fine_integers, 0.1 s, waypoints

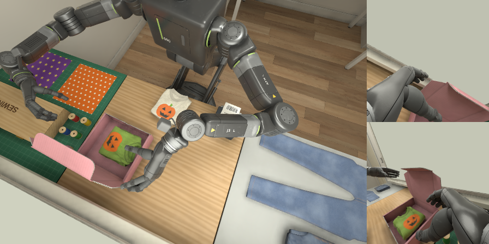R 585 -218 207, -25 75 -61, 84 48 25, 74, tips 15 2 124, 22 92 126, 4 92 125, -13 92 122, -28 93 108. L 609 180 282, 49 -79 -38, -82 -56 10, 93, tips 15 7 124, 21 -101 126, 4 -101 126, -13 -101 122, -28 -101 104. Base. Camera 565 353 779, -30 -21 -93, -54 84 -1
58480,-21814,20716,-10616,-21150,-8230,7446,1478,225,12444,2152,9168,12565,390,9173,12519,-1267,9208,12156,-2764,9338,10771,60899,17982,28219,19834,-9597,12550,9331,1478,732,12447,2114,-10123,12568,390,-10075,12569,-1281,-10142,12177,-2760,-10110,10407,0,0,0

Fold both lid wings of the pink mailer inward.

59354,-21601,21376,-11342,-20112,-8366,7688,1480,74,12442,2148,9216,12562,369,9225,12519,-1263,9280,12154,-2760,9487,10729,61085,18046,28144,19724,-9349,12328,9219,1491,649,12455,2111,-10119,12569,392,-10094,12568,-1275,-10085,12169,-2782,-10072,10483,-3,36,4
